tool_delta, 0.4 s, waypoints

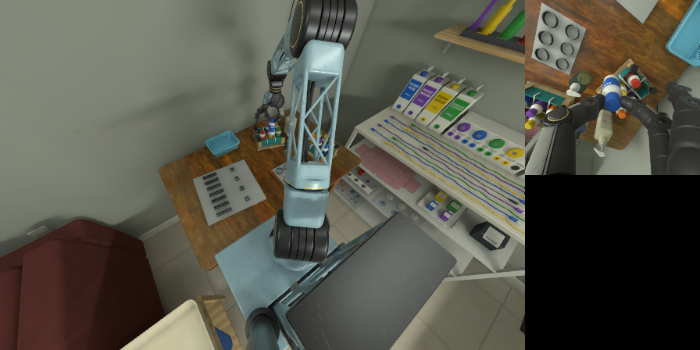R 60 672 869, -2 100 1, -84 -3 54, 19, tips 0 -22 175, 30 95 177, 0 20 177, -30 94 176. Camera 948, 0 82 57, 100 0 0

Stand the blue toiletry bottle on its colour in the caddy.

R458594513499499499485t500526488i500500500m500461480r500500500
